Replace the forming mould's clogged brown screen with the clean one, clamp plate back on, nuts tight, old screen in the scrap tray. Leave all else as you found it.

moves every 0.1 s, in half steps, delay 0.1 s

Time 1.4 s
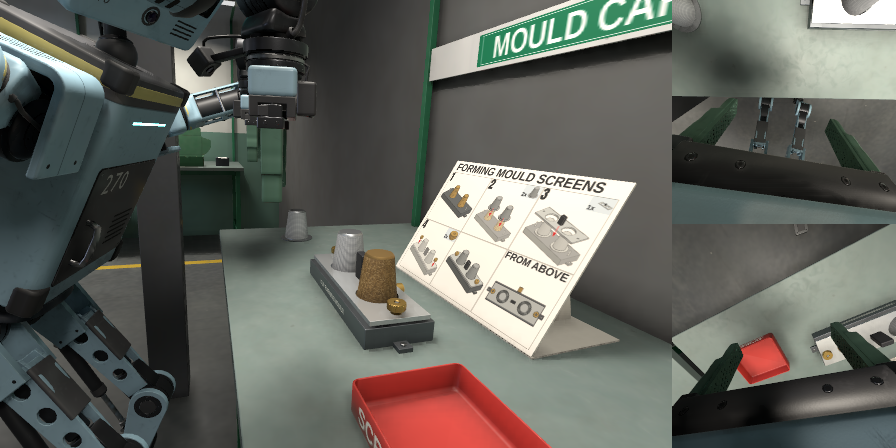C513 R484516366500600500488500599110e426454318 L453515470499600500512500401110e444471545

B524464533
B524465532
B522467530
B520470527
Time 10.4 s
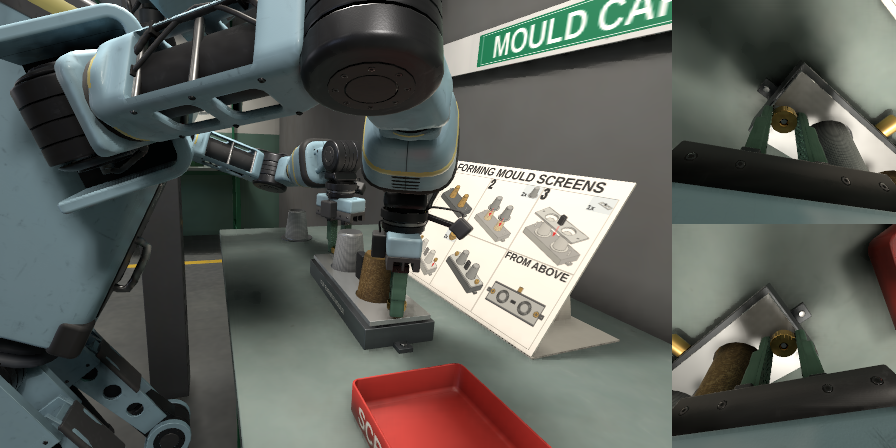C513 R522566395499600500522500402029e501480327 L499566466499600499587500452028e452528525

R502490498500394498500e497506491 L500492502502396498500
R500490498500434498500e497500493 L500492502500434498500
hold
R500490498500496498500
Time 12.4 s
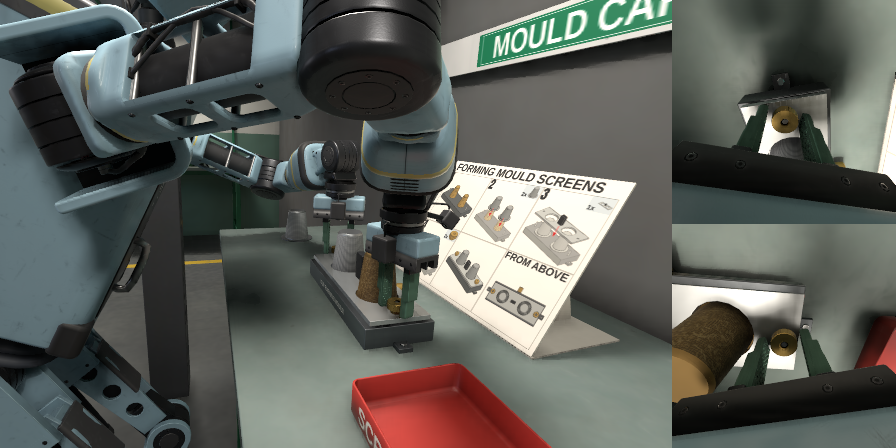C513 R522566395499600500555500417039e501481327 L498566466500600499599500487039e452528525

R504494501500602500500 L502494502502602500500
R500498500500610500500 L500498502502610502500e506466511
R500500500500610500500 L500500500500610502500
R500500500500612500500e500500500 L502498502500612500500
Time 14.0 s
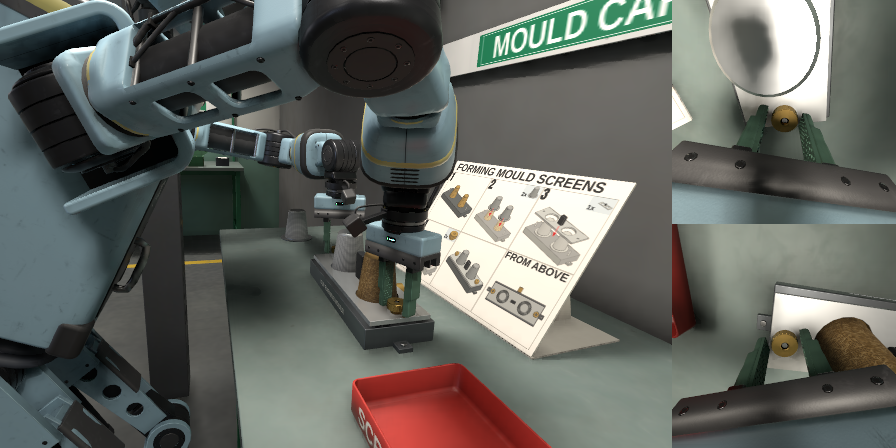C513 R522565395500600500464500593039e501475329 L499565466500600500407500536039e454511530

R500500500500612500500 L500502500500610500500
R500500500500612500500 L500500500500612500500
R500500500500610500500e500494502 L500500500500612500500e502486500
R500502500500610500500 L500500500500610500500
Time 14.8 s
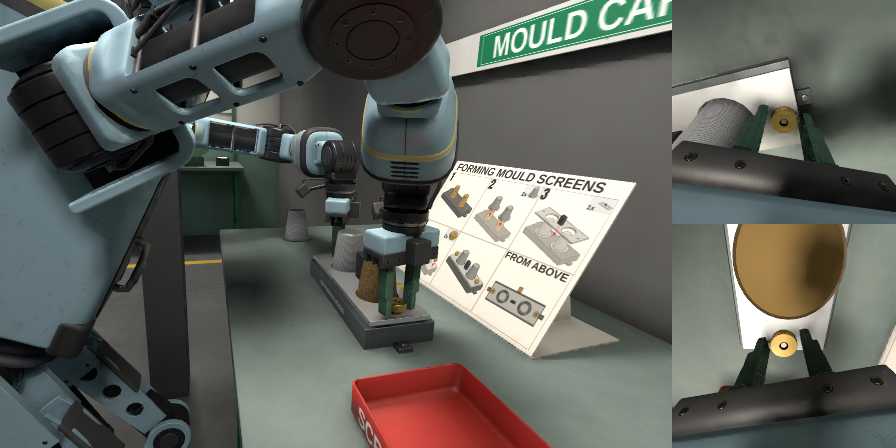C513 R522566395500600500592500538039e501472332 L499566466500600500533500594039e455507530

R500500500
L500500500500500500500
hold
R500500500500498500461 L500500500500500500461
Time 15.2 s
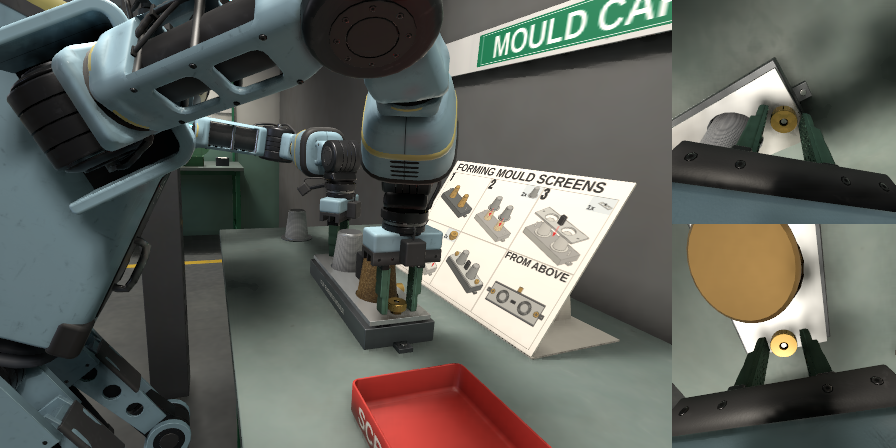C513 R522566395500600500596500530039e501472331 L499566466500600500541500591039e455507530

L500500500
hold
hold
hold
R500500500500472500500 L500500502500470500500e500494502
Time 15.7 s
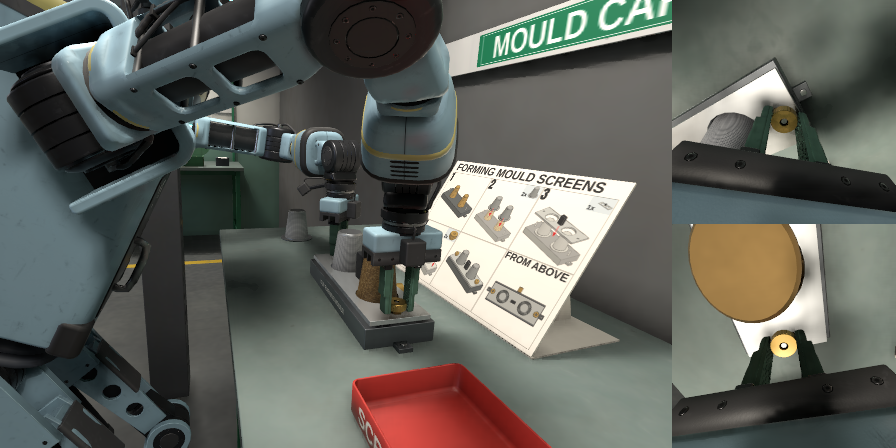C513 R522566395500600500595500530028e501472331 L499566466500600500541500591029e455507530

R500500500498426500500 L500498502500426500500
R500498500498398500500 L500498500500398500500
R500498500500390500500 L500498500498390500500
R500498500500388500500e500512490 L500498500498388500500e498506500
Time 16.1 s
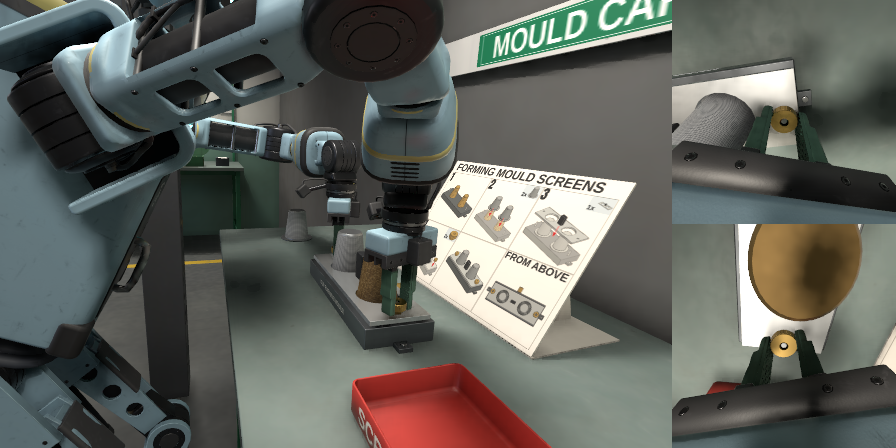C513 R522566395500600500565500576028e501473331 L499566466500600500486500599029e455509530

R500498500500388498500 L500498500498388500500
R498498500500390498500 L500498500498388498500
R498496498500388498500 L500496500498388498500
R498496498500388500500e499510492 L500496500498388498500e500506500
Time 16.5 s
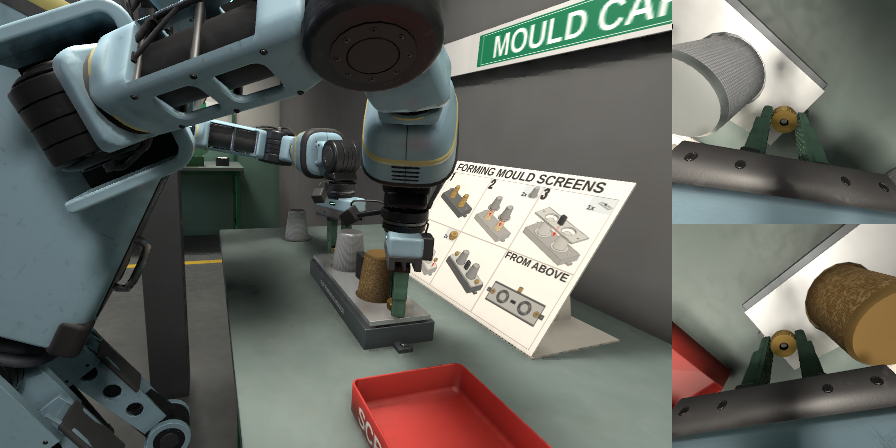C513 R522566395500600500476500597028e501475330 L499566466500600500412500547029e454511529

R498496498500388500500 L500496500500388498500
R498496498500388500500 L502496500500388498500
R498496498500390500500 L502496500500390498500
R498494498500388500500e499506494 L502496500500388498500e498508500
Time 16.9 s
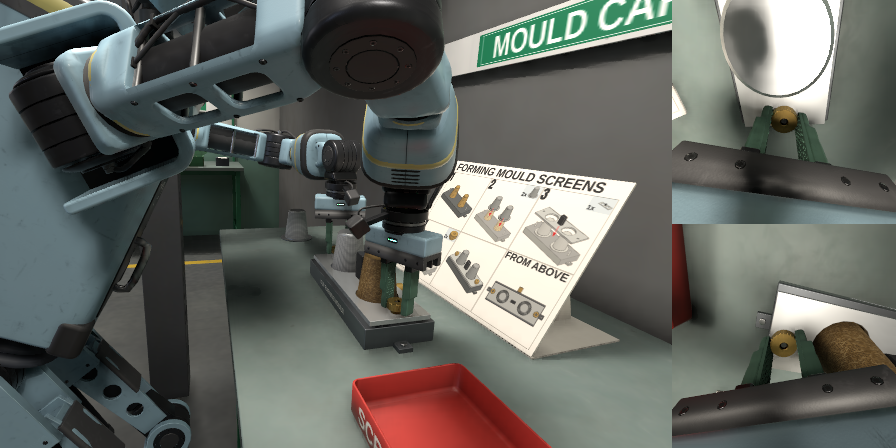C513 R522566395500600500417500556028e501477329 L498566466499600500403499476029e454513529

R501494496500388498500 L502494500500388498500
R501494496500388498500 L502494500500386498500
R501494496498388498500 L502494500500388498500
R501494496498390498500e499506494 L502494500500390498500e498508498
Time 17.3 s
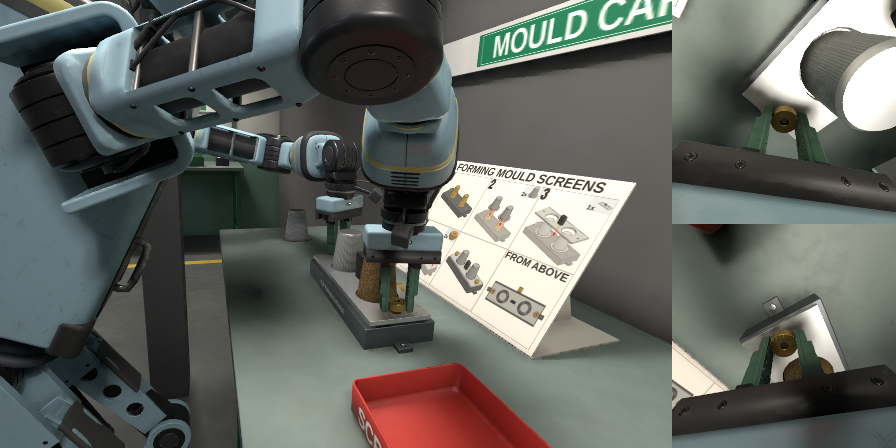C513 R522565395499600501403500476028e501478328 L498566466499600500454499411029e454516529

R501494496498390498500 L502494500500390498500
R501492496500388498500 L502494500502388498500
R503492496500388498500 L502492500502388498500
R503492496500388498500e497504493 L502492502502388498500e500508498
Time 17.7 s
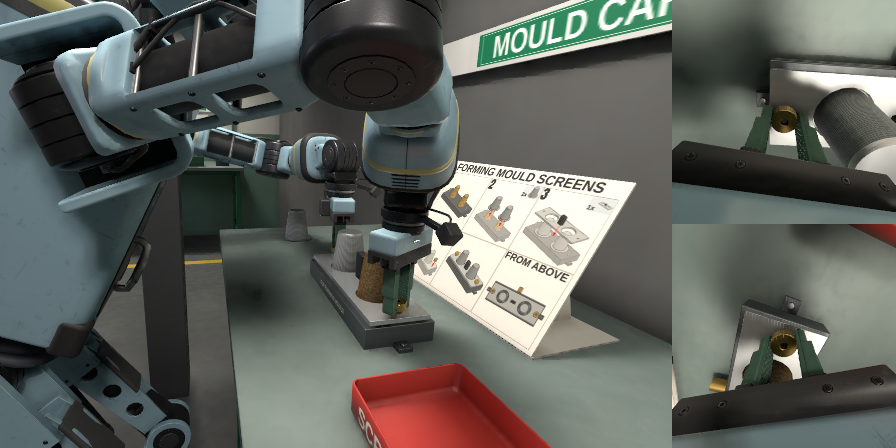C513 R522565395499600500453500412028e501479328 L498566466499600499534500406029e453520528

R503492496501388496500e497506491 L502492502502388498500e500506498
R502492498501390496500e497504493 L502492502502388498500e499512496
R502490498500388498500e497502493 L502492502502388498500e497514493
R502490498500418498500 L502492502502418498500e499508496
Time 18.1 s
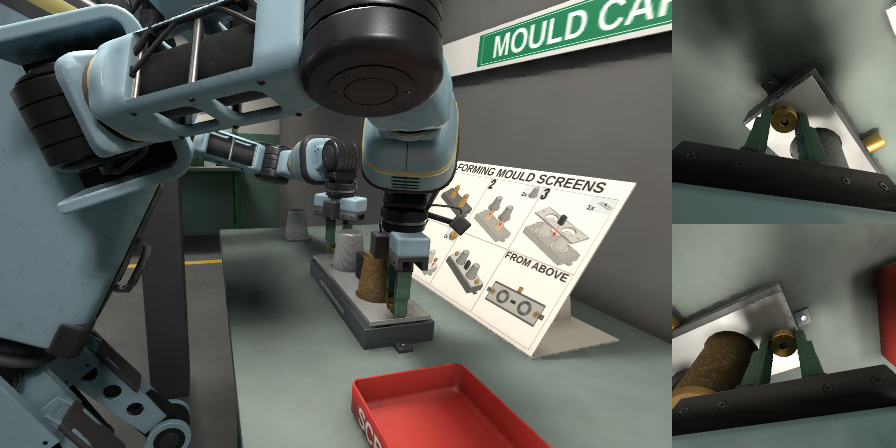C513 R522565395499600500544500410028e501481327 L499565466499600499596500472029e453523527

R502490498500462498500 L502492502502462498500
hold
hold
R498500500500500500500 L498500500500500500500
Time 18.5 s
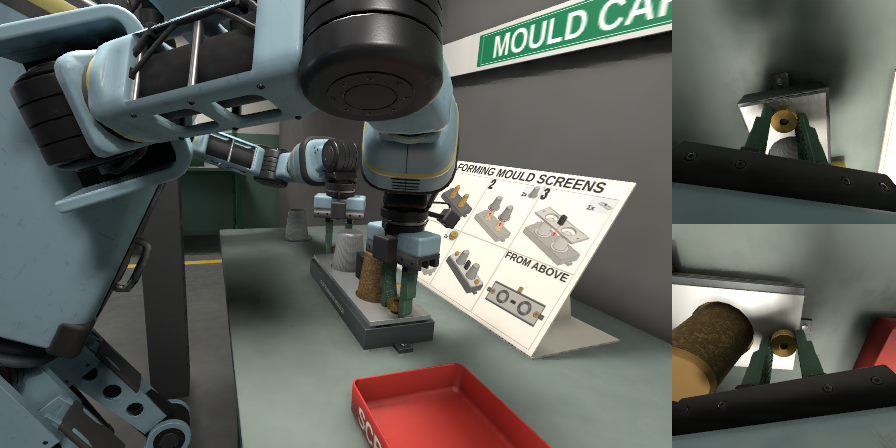C513 R522565395499600500558500419028e501481327 L499565466499600499599501489029e452524526

hold
hold
hold
R498500500500500500511 L500500500500502500510
hold
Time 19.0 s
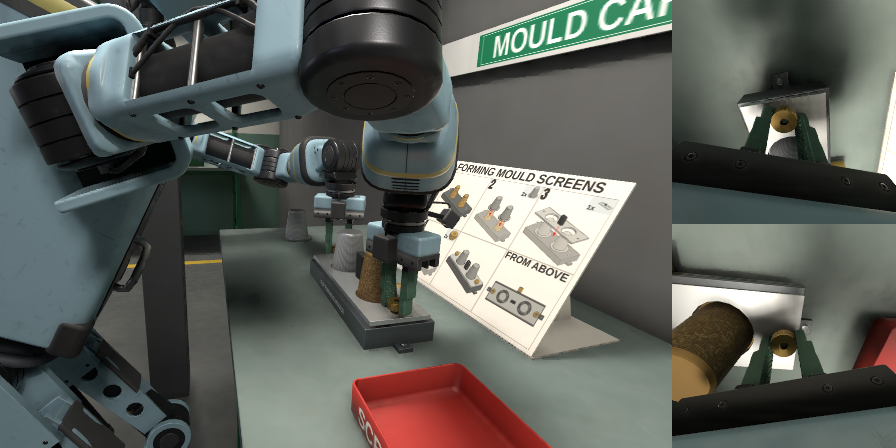C513 R522565395499600499559500419032e501481327 L499565466499600499599501489032e452524526

hold
R502498500
R502498500500506500500 L500498500500504500500
R502496500502542498500 L500496500500540498500
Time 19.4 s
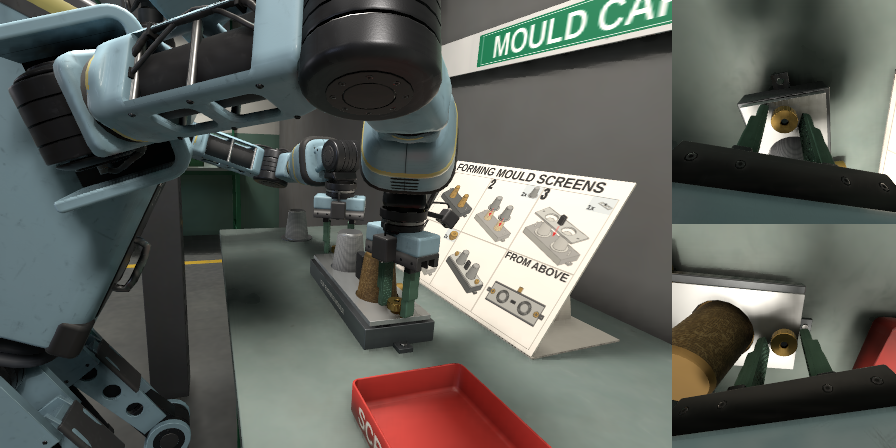C513 R522565395499600499557500418039e501481327 L499565466499600499599501488039e452524526

R502494498502582498500 L502494502500580498500
R502494498500604500500e498496498 L502494502502602500500
R502498500500610502500 L500498502502610502500
R500500502500610502500 L500500500500612500500e503478507
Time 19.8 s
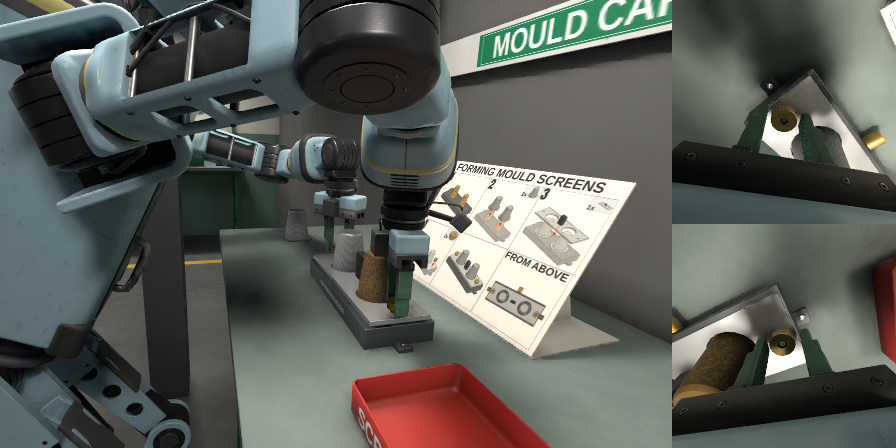C513 R522565395500600500491500400039e501480327 L499565466500600500568500427039e453520527

R500500502500612500500 L500500500500612500500
R500500500500612500500e500498500 L500500500500610500500
R500500498500612500500 L500502500500612502500
R500502498500610500500 L502500500502612500500
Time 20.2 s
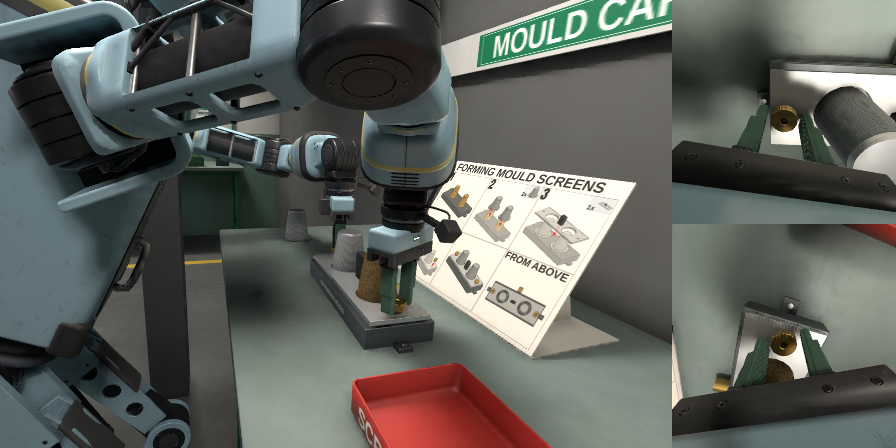C513 R522564395500600500419500441039e501479327 L499565466500600500490500400039e453516529

R500502500500610500500 L500500500502610500500
R500500502500610500500e500498502 L500500500500610500500e503482505
R500500502502612502500 L500502500500612500500
R500500500502612502500 L500500500500612500500
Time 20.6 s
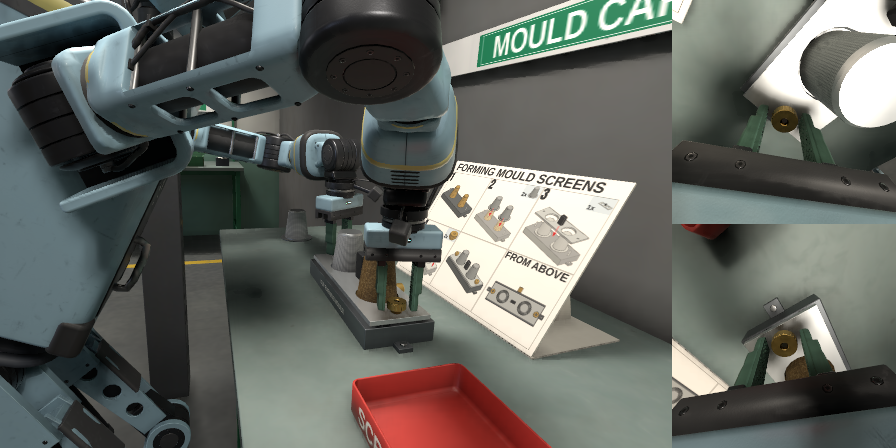C513 R522565395500600500405500530039e501478328 L499565466500600500414500449039e454513529

R502500500500612500500 L500500500502612500500
R500500500500612500500e501496506 L500500500502612500500
R498500500500612500500 L500500500500612502500
R500500500500612500500 L500500500500612502500e502484502
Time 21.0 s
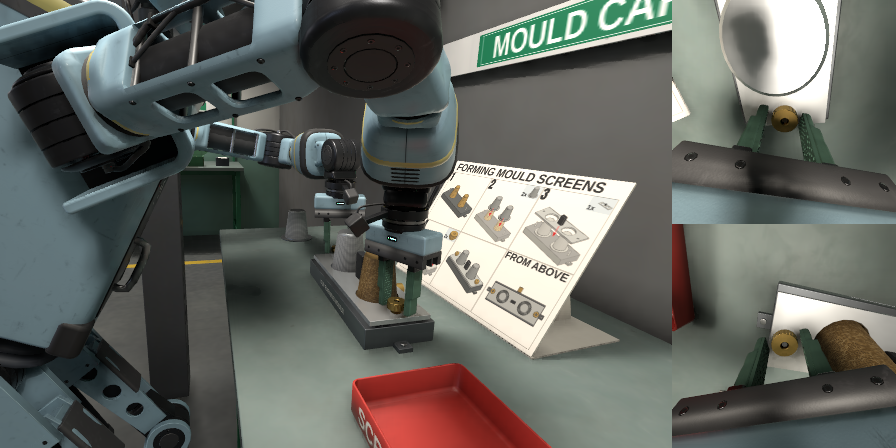C513 R522565395500600500459500591039e501476329 L499565466500600500405500530039e454511530

R500500500500612500500 L500500500500612500500
R500502500502610502500e500500500 L502500500500610500500
R500502500502612502500 L500502500500610500500
R500502498500612500500 L500500498500612500500
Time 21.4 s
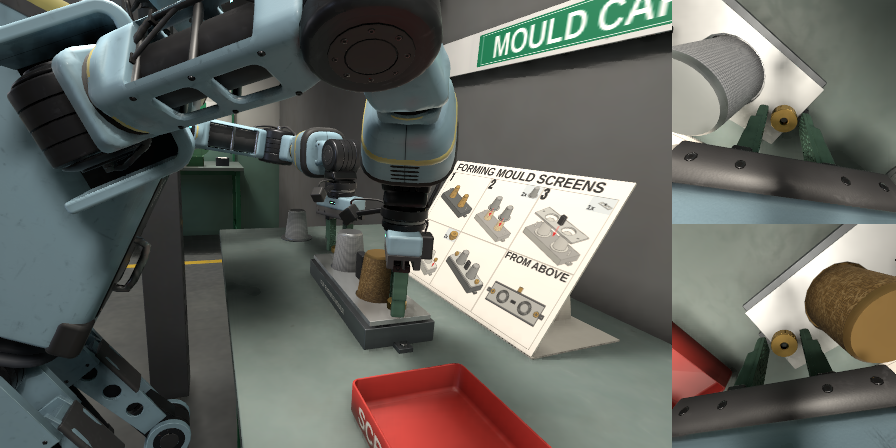C513 R522565395500600500540500591039e501475329 L499565466500600500458500591039e455509530

R500500500500610500500e499492504 L500500500500612500500e502486500
R500500502500610500500 L500500500500610500500
R500500500500610500500 L500500500502608500500
R500500500500576500500 L500502500500574500500
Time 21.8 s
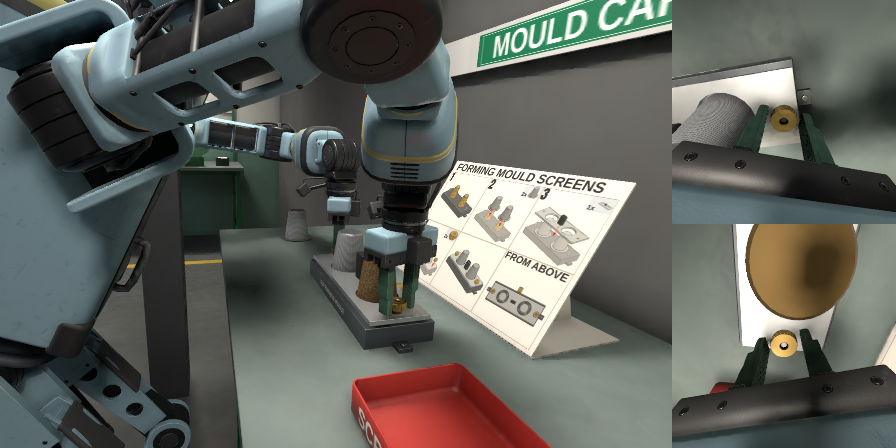C513 R522565395500600500591500542039e501473331 L499566466500600500529500596039e455507530

L500500500500530500500
hold
R500500500500500500500 L500500500
hold
R500500500500500500461 L500500500500500500461
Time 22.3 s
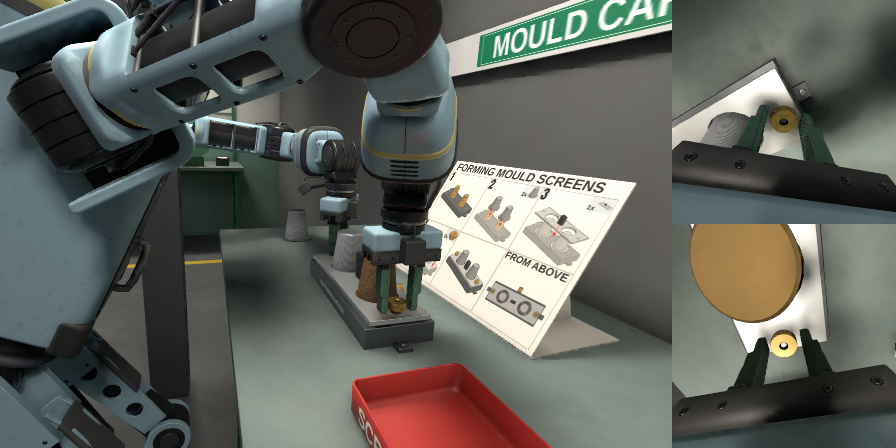C513 R522565395500600500595500530039e501472331 L499566466500600500541500591039e455506530

hold
hold
hold
R500500500500496500500 L502500500500496500500
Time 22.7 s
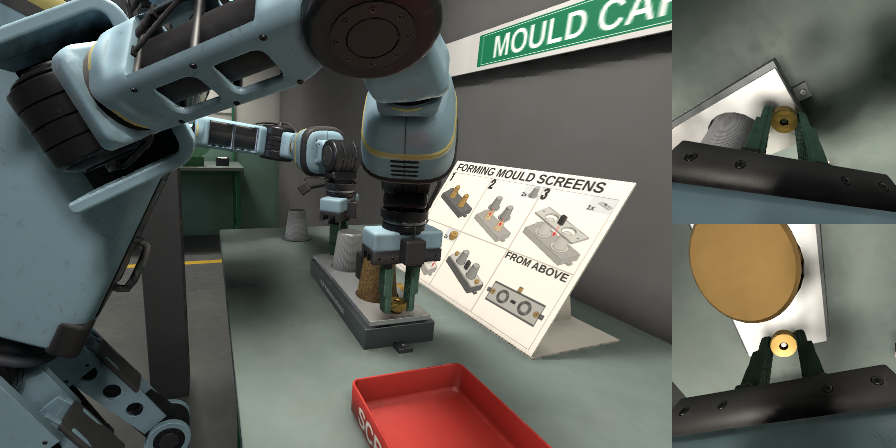C513 R522565395500600500595500530029e501472331 L499566466500600500542500591029e455506530

R500500500500462500500e501512494 L502500500500462500500
R500498500500418500500 L502500500500418498500
R500498500500396500500 L500498500500394498500e498504502
R500498500500390500500 L500498500500388498500
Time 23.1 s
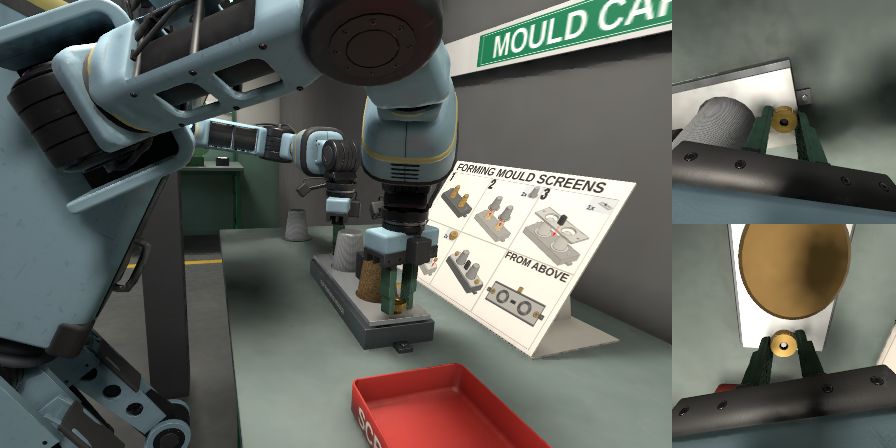C513 R522565395500600500569500573029e501474330 L499566466500600500492500600029e455507530

R500498500500390500500 L500498500500388500500
R498498500500388500500 L500498500498388500500e500506500
R498498500500388498500 L500498500498388498500
R498496498500390498500 L500496500500390498500
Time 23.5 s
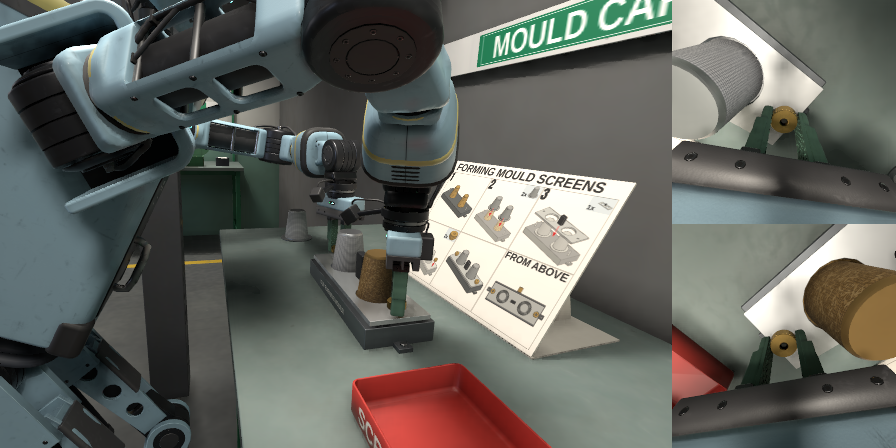C513 R522565395500600500493500600029e501475329 L499566466500600500421500561029e455509530

R498496498500388500500e499512492 L500496500500388500500
R498496498500388500500 L502496500498388498500
R498496498500388500500 L502496500500388498500
R498496498498390500500 L502496500500390498500e498506500
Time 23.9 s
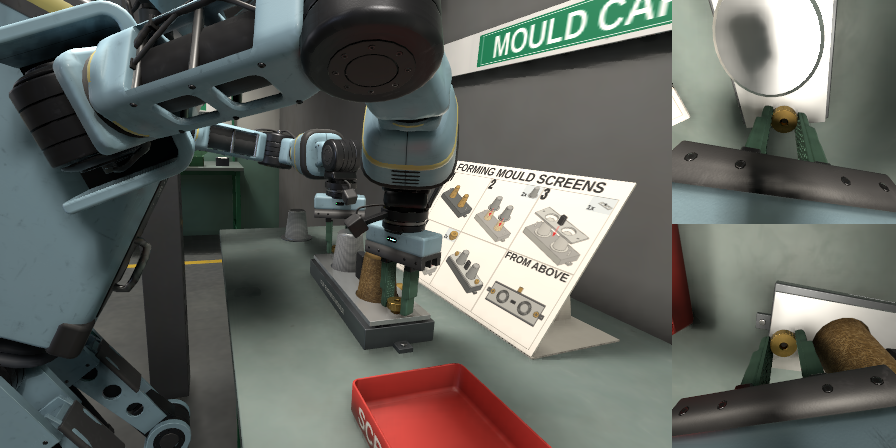C513 R522565395500600500415500552029e501477328 L498565466499600500404500471029e454512529

R499494496498390500500 L502496500500390498500
R501494496498390498500e499504496 L502496500500390498500
R501494496498388498500 L502494500500388498500
R501494496500388498500 L502494500500388498500e498508500
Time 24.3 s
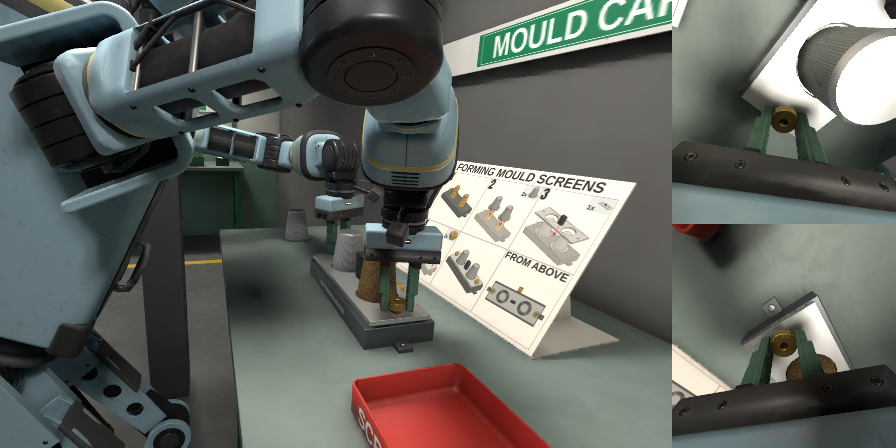C513 R522565395500600500402500482029e501478328 L498565466499600500448500415029e454515529

R501494496500388498500 L502494500500388498500
R501494496498390498500e499508494 L502494500500388498500
R503492496498390498500 L502494500500388498500
R503492496500390498500 L502492500500390498500
